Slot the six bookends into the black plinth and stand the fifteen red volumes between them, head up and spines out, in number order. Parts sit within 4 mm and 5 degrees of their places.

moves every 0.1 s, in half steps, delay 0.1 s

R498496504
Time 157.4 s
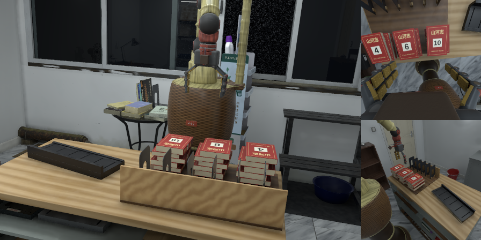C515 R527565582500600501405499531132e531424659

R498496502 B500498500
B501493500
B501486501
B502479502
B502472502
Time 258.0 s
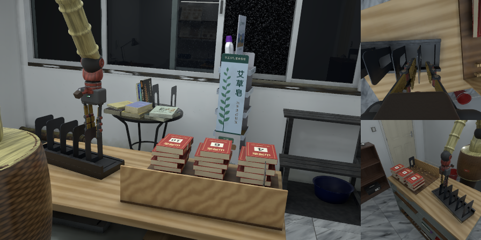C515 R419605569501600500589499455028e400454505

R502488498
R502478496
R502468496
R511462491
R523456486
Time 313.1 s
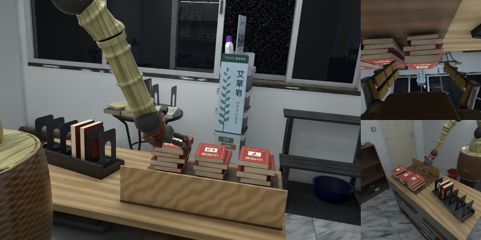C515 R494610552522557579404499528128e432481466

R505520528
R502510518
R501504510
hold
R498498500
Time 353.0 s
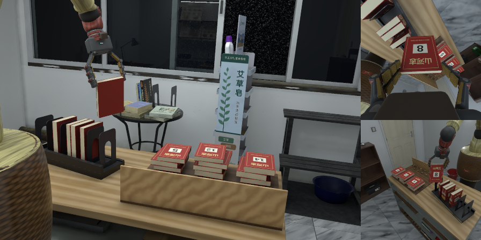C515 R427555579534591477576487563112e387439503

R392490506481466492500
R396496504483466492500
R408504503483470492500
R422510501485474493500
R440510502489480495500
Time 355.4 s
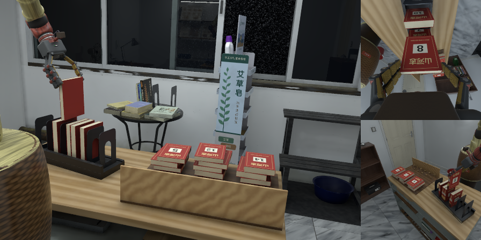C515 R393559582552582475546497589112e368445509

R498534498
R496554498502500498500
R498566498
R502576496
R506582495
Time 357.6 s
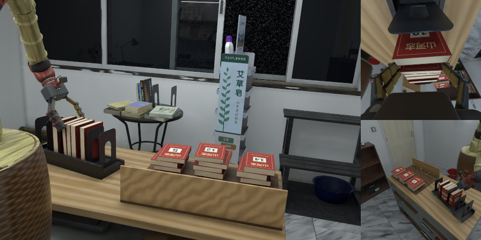C515 R394602581553581476546497589114e366468525

hold
hold
R502494498
R502494500496500502500
R504492502494500503500
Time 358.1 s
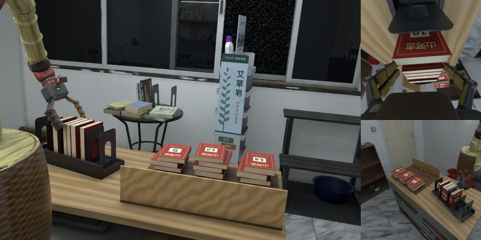C515 R394601581553581475546497589124e366468525

R504494502494500503500
R504490500
R502486498
R502476498
R504468496
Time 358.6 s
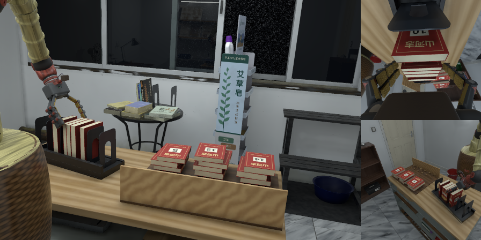C515 R394600582552581473546500589124e367468525

R512458495502502504500
R523456490503504506500
R543458484505510510500
R558464478507514513500
R578474471510518517500
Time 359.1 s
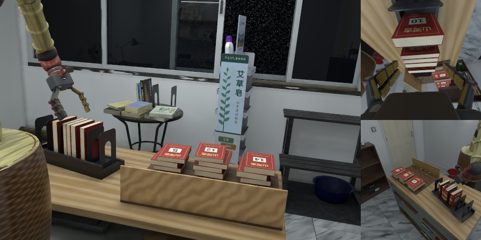C515 R401590579546585473551500586124e374458519

R591482467512520521500
R603494462514524523500
R611500459516528525500
R612506457518528522500
R613508459520528520500
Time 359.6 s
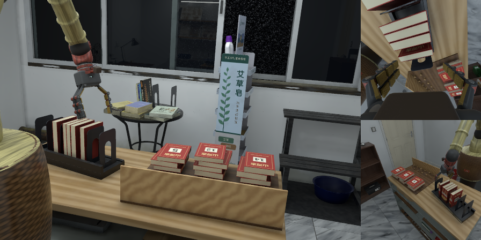C515 R426589571523595477568501574124e395450510

R611512461522530520500
R611516461522530518500
R611520461524530516500
R607520462525530512500
R605518464527530509500
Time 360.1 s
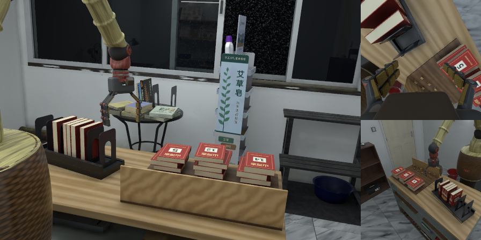C515 R454594562503600493584501554124e416449501

R603518464527530509500
R599520464529528507500
R597520465531528505500
R593516467531526505500
R591516467532526503500
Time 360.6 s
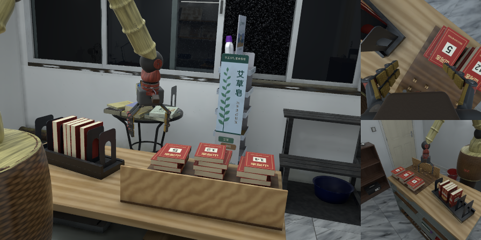C515 R479600553497598518595497531124e433451490

R590514469534526503500
R586514470534524503500
R584512470534522503500
R582512470536522501500
R584508472536522501500
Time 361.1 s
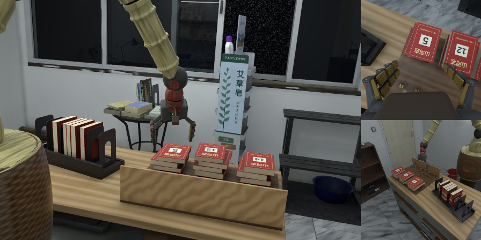C515 R501604546501589545599495509124e446459477

R582508474538522500500
R580508474538520500500
R576508475538518500500
R574504475536518501500
R566504478534516501500
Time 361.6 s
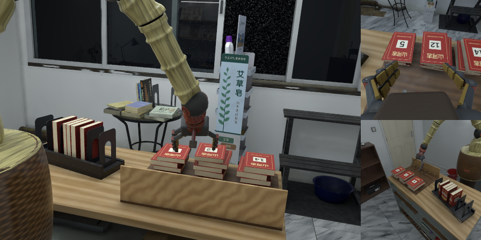C515 R522607539509571570599497490124e457474465

R553502483528514499500
R539500486522510498500
R526496494516506498500
R514498495512504499500
hold
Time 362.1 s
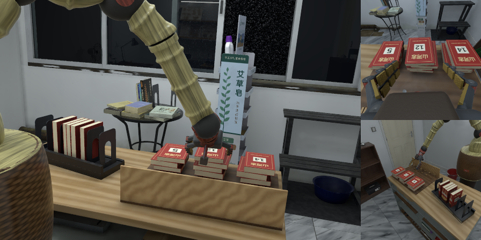C515 R532608536515558580598500481124e462483460

R498498498
hold
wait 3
R496496498
R494496499
hold
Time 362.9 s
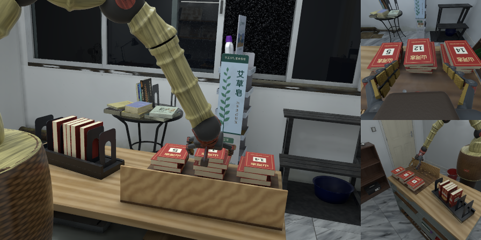C515 R532609536516558580598500481124e462483460

hold
R496496500
hold
hold
hold
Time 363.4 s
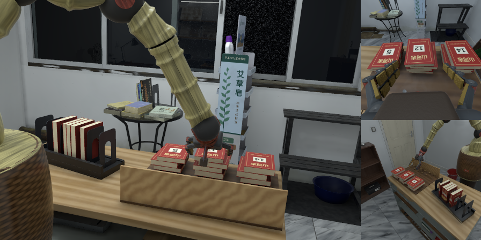C515 R532609537516558580598500481124e462483460

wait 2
R496500502500500500505
R497508508
R496520520
R497528528
R497530536
R500532538
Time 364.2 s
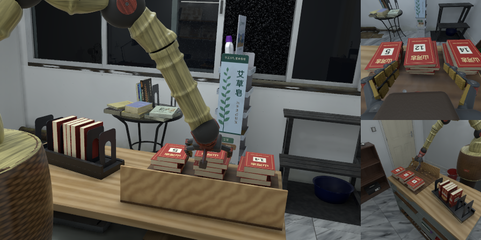C515 R532614541515558580598500481129e463489464

R503524534
R501518528
R502508518
R499504510
R498500504
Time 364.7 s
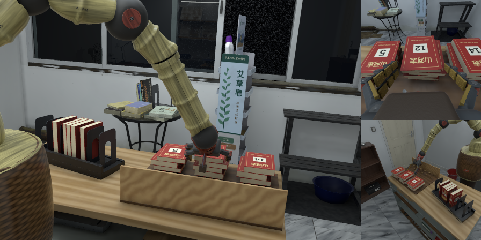C515 R533619549515558580598500481129e464494467

hold
hold
hold
R498496498500500502460
R498496498500500502460
R498496498500500500460
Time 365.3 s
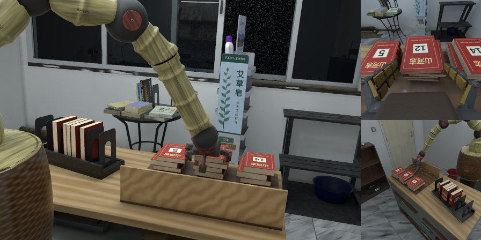C515 R533620549515558580598501481129e464495468

hold
R496496498500500500460
R498494498502500500460
R498494498502500500490
R498494498500500500490
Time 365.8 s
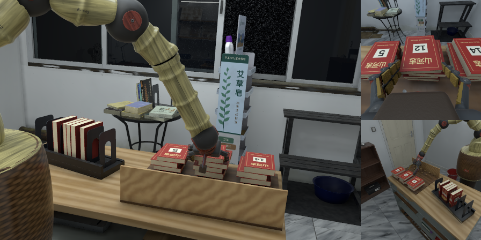C515 R533620549515557580598501481113e464495468

R498492498498500500490
R498490498496500500500
R498484500492500501500
R498476502486500503500
R496468504478500504500
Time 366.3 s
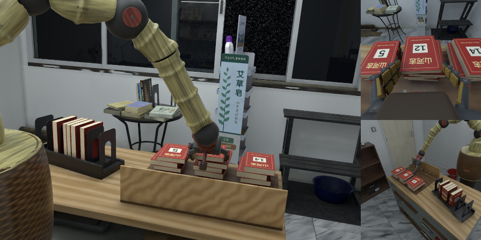C515 R533619549515561578598501481113e463493468

R497460508472500505500
R499452512467500507500
R500446516465500507500
R502444518463500508500
R502446522461500508500
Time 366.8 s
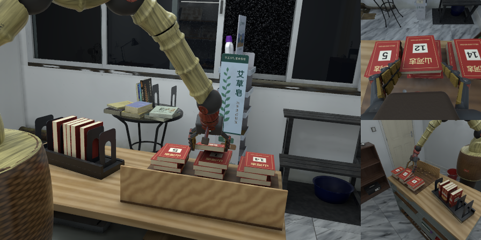C515 R533608553510582556598501481113e460475477

R504446526461500508500
R505448530461500508500
R503448530463500508500
R501444530464500505500
R493440527468498503500
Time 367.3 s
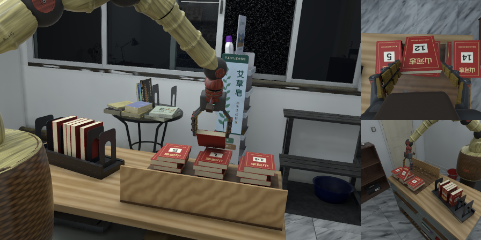C515 R535597559504596528598502481113e459472487

R480436524472496503500
R460434522476492500500
R442434520480486498500
R421436518482482496500
R405440517484478496500
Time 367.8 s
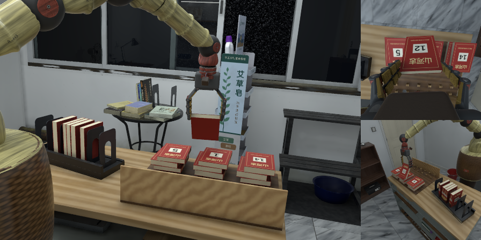C515 R525582566503600504599497490112e450469496

R393444518485476495500
R387448517485476495500
R385452517485476495500
R383456515485474495500
R383460517485474493500
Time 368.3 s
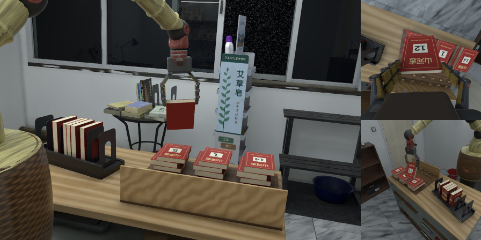C515 R501571570508599494599492509112e436457499

R381464517485474493500
R379468518485474495500
R377470518485474495500
R379472518487474495500
R379474518487474495500
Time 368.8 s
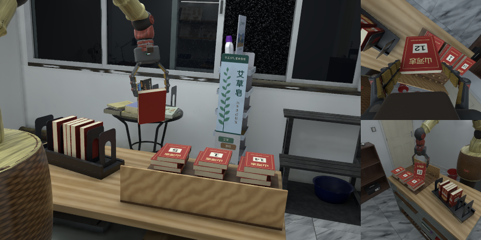C515 R472564575517597485594489533112e417447502

R379474516485476495500
R379474518485476493500
R381474517485474493500
R381474517485474495500
R381474517487474495500
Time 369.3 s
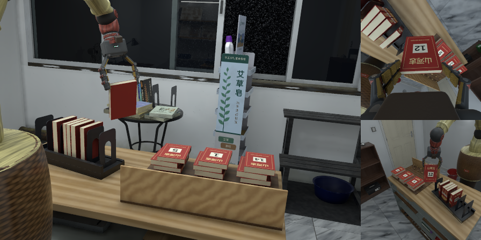C515 R439557581528593477582489556112e397443505

R381476517487476495500
R381480517485476493500
R383484517485476493500
R385490519485474495500
R385496517487474495500
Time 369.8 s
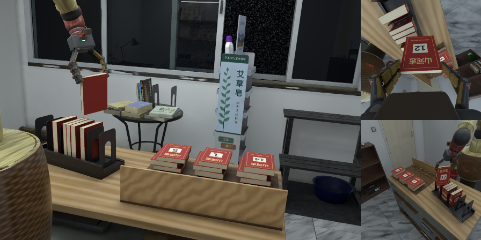C515 R409554586539588473567493574112e380444509

R387500517487474495500
R389502515487476495500
R399506514487478495500
R415508512491482495500
R436510508494486497500
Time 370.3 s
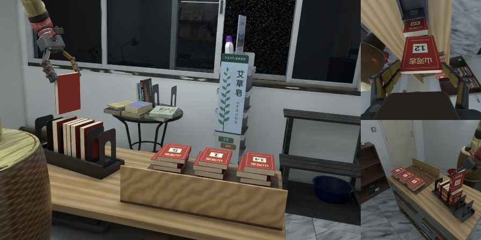C515 R382555591549583473550499586112e364451514

R454510506496490498500
R474506502496494500500
R488506499498496500500
R498502498
hold
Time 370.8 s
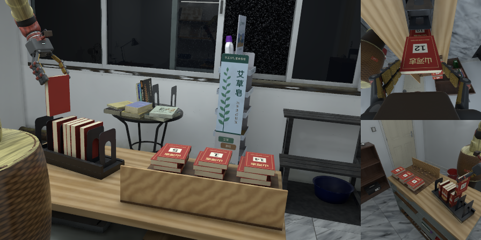C515 R375558592551581473545501589112e360454516

hold
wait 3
R506494495
hold
R506494495
hold
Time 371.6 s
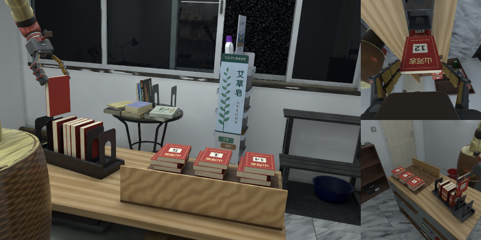C515 R376558592551582473545501589112e360454516

hold
hold
hold
R502496496
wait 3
R502500498
R500506498
R500520498
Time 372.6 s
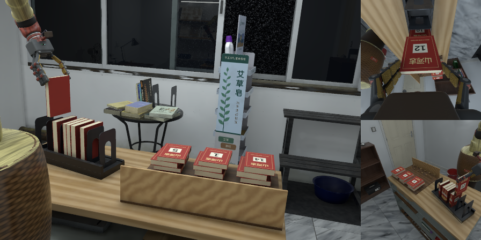C515 R376559592551582473546500589112e360454516

R498534500
R498552500
R498566500
R498576500
R496584498
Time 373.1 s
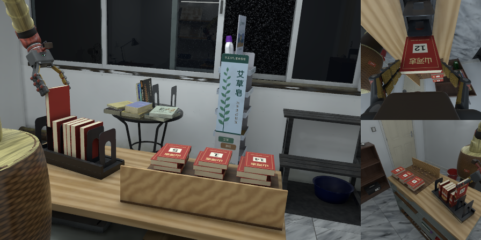C515 R375572592551581473546501589112e359460520

R494584501
R494584501
R494574501
R496566498
R498550498
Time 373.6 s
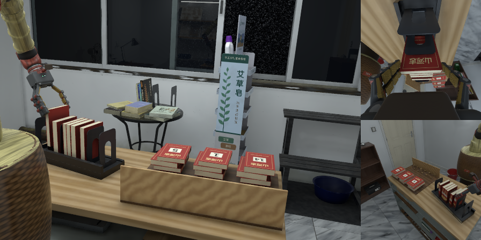C515 R373595593552581473546501589112e356475527

R500538498
R500524498
R502516496
R502506498
R502500498
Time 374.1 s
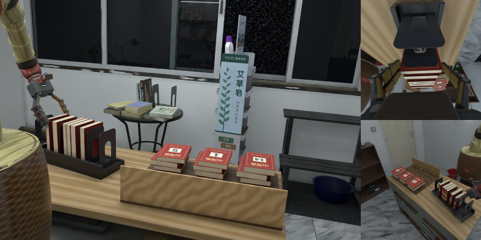C515 R373602593551582473545500589112e356479529

R500498498500502500500
hold
R502498498
hold
hold
R504498496500500500511
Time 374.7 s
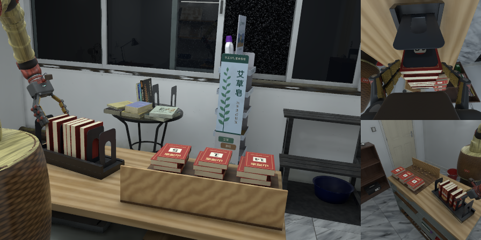C515 R373602593551581473546500589113e356480529

R504496496
hold
R502494498
hold
hold
hold
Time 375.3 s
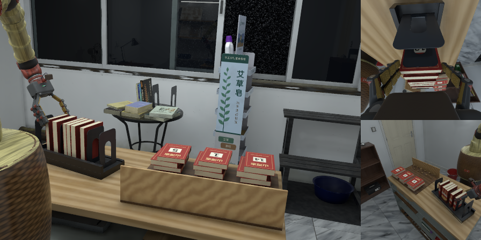C515 R373602593551582473546500589119e356480529

hold
hold
R502492496500500500504
R502486496
R502476496
R504466498
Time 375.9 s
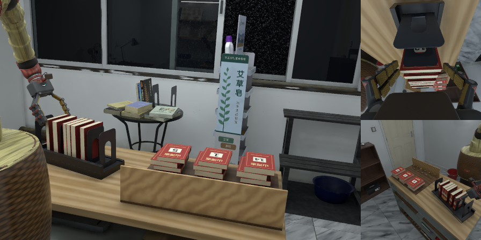C515 R373601593551581473546500589124e356478529

R510456495502504502500
R517452490506510501500
R531454485510518501500
R544456482516526502500
R562464476520538504500
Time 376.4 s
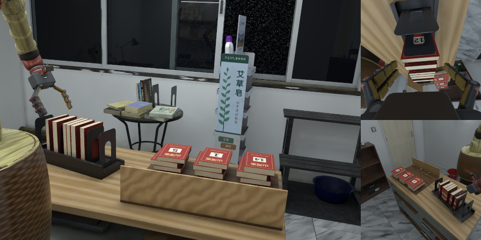C515 R377591592549583473553496584128e361468525

R574470471525548506500
R583480466527556506500
R589484465531562505500
R593490463529564505500
R593490465529566505500
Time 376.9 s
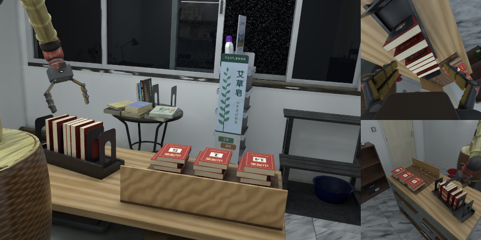C515 R396586585533591475585483549128e377456517

R591492465525566506500
R589496465523566506500
R587502466520566504500
R587506466520568504500
R585510466518568504500
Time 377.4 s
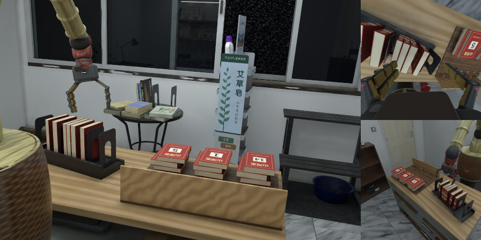C515 R418586577516597481598482490128e394450509

R585512468518568504500
R585514466516568502500
R585512468516568502500
R583514468516568502500
R581516468516568502500
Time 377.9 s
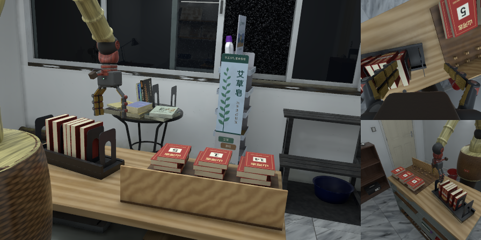C515 R437589570505599489578490439128e406449504

R581514468516568504500
R582512470518568504500
R582512470518568504500
R581514468518568504500
R579514468518568504500
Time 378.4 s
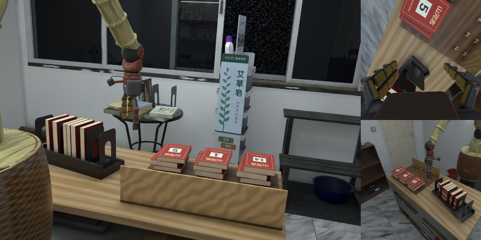C515 R460594562498600505523505403128e422449495

R579514468521566506500
R579514468521566506500
R579514468523566508500
R580512470525566510500
R580512470527564509500
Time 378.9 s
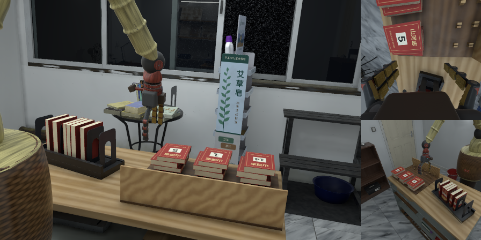C515 R481599555500597524465522409128e434452486

R580514470527562511500
R580516470530562515500
R582516470532560517500
R581516468534558519500
R582514470536556521500
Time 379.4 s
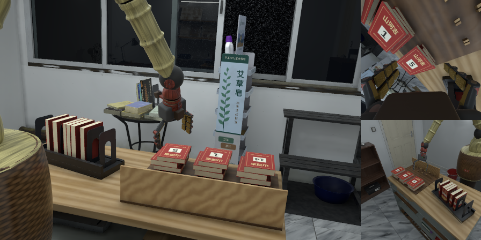C515 R502604547506589545420531448128e445460476

R582516470538554522500
R584516470540552524500
R584516470543550526500
R578516473543546526500
R570514475538540524500
